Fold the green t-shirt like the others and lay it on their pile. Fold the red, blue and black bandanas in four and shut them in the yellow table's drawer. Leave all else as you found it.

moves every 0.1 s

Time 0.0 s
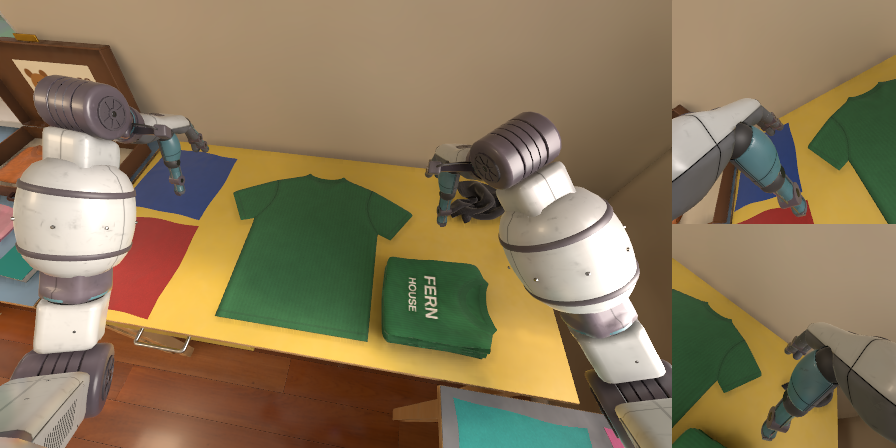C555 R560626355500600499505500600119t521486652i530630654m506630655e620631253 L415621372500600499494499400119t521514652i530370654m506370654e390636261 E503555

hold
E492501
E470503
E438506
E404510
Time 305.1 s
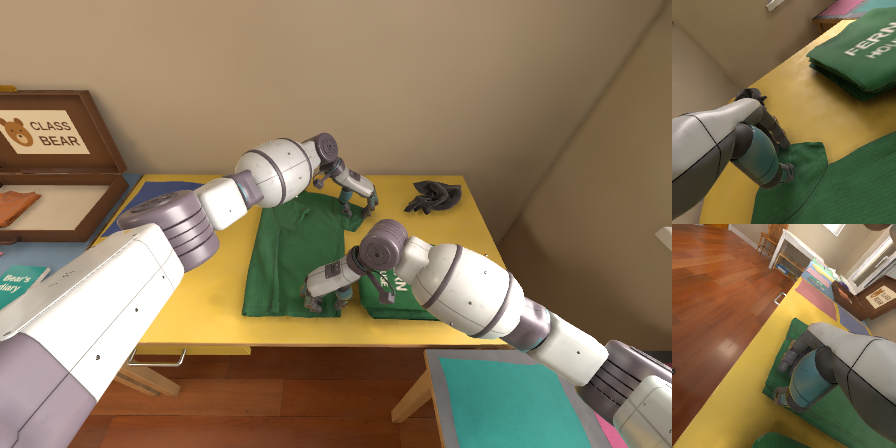C548 R496670329500600500400500500026t521535653i530582654m506581654e617627273 L518670411500600500400500500028t521467653i530418654m506418654e435592323 E500548

R496501501t500505500i500496500m500496500 L496504501t500496500i500504500m500504500
R496502501t500504500i500496500m500495500 L496504500t500496500i500504500m500504500
R496501500t500504500i500496500 L496504500i500504500m500504500
R496501500t500505500i500496500m500496500 L496504500t500497500i500504500m500504500
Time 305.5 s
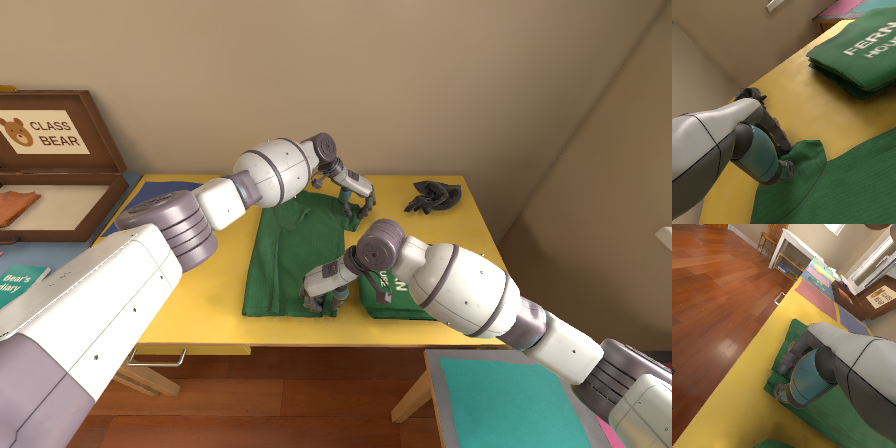C548 R495670329500600500400500500016t521539653i530577654m506576654e616628274 L517670411500600500400500500019t521462653i530422654m506423654e434592323 E500548

R496502500t500505500i500496500m500495500 L496504500t500496500i500504500m500504500
R495501501t500505500i500496500 L496504500i500504500m500504500
R495501501t500505500i500496500m500496500 L496504500t500496500i500505500m500504500
R496502501t500505499i500496500m500495500 L496504500t500496500i500505500m500504500
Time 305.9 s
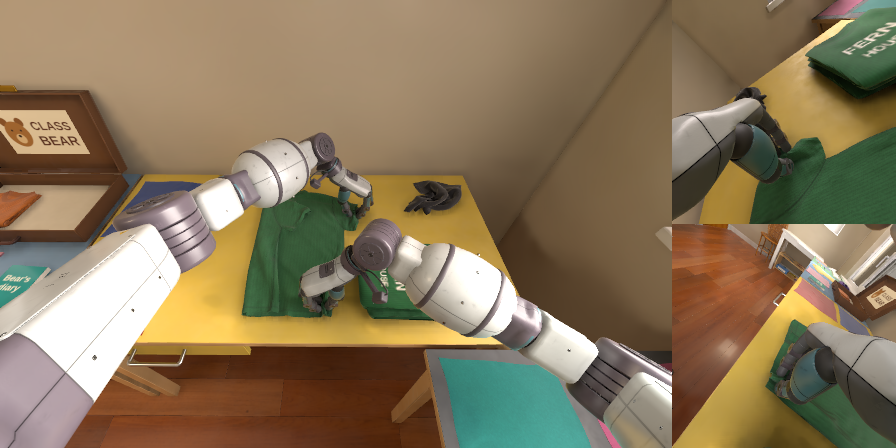C548 R493670329500600500400500500006t521544654i530572654m506571654e614628275 L516670411500600500400500500010t522458653i530427655m506428654e433592322 E500548

R497502500t500506499i500496500 L496504500t500496500i500505500m500504500
R497502500i500496500m500495500 Lt500496500i500505500m500505500
Rt500505500i500495500m500495500 Lt500496500i500505500m500505500
Rt500505500i500495500m500495500 Lt500496500i500505500m500505500
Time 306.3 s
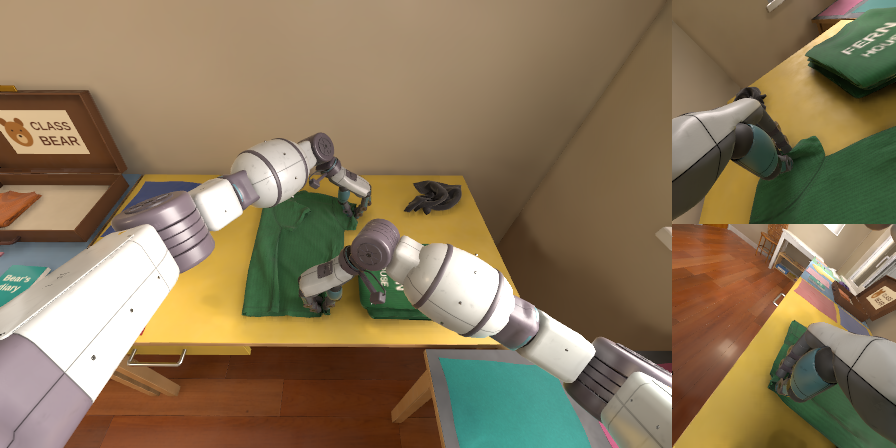C548 R493670329500600500400500500000t521547654i530568655m506565655e613628275 L516670411500600500400500500001t522454653i530433655m506433654e433592322 E500548

Rt501500500i500495500m500495500 Lt500495500i500506500m500505500
Ri500493499 Lt500494500i500503500m500505500
R501502501t501511497i500494498m500497498 Lt500493499i500501499m500504500
Rt502525492i499487494m501494496 Lt501490497i500509497m500503499
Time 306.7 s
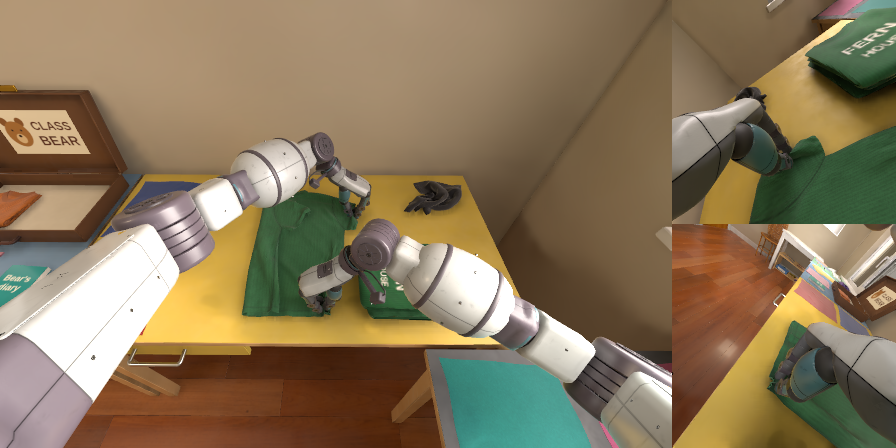C548 R493670329500600500400500500000t521546654i530565655m506563655e614628275 L516670411500600500400500500000t521453654i530433656m506437655e433592322 E500548

Rt504536485i499480490m501491494 Lt502477491i499519493m501507496
Rt505538483i499477489m501489494 L499505500t504466485i498527489m501511494
Lt504463483i498528487m501511493
L499505500500500500500m501511494
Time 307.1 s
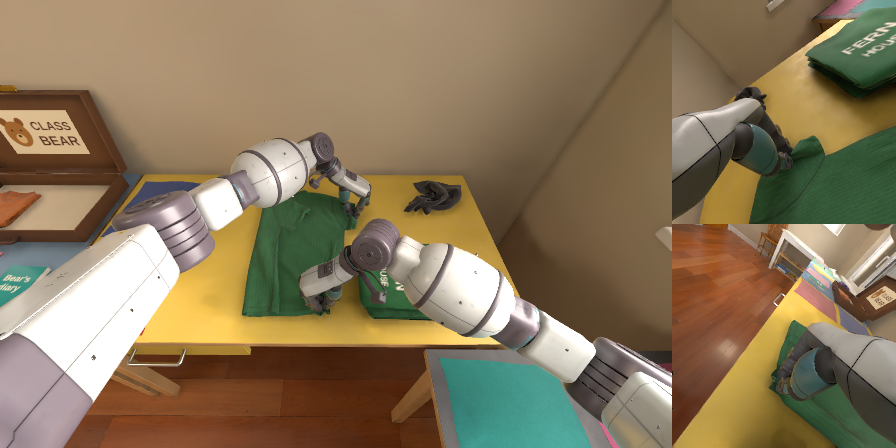C548 R493670329500600500400500500000t519547654i527566655m506564654e614628275 L516670411500600500400500500000t521453654i530435656m506439654e433592322 E500548

hold
hold
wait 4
R499498500500500499500 L495494500500500499500
R498494500500500498500 L490483500500500498500
